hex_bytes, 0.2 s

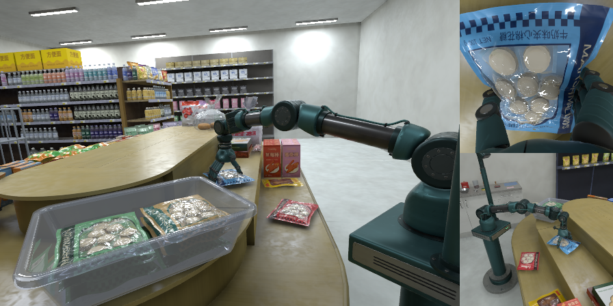R -31 368 1204, 0 100 2, -93 1 -38, 126, tips 0 -71 145, 35 75 144, 12 74 145, -12 74 145, -35 76 144. Camera 534, -1 20 98, 100 4 0

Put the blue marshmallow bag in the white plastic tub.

7FF7FE7E880080080052980087C7FD80078181880078680F80078180F800783825
